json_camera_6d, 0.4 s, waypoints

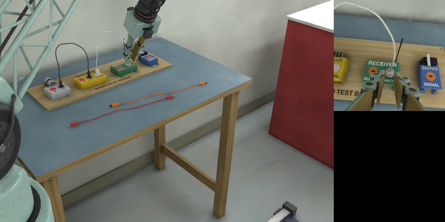R -156 -235 1694, -29 57 77, 79 -30 53, 22. Camera 783, 0 -85 -53
{"arm": {"position": [-0.156, -0.235, 1.694], "rotation": [-0.534, -0.763, 0.364, 0.793, -0.302, 0.529], "gripper": 0.022}}

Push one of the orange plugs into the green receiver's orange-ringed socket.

{"arm": {"position": [-0.153, -0.243, 1.615], "rotation": [-0.257, -0.680, 0.687, 0.927, 0.029, 0.375], "gripper": 0.030}}
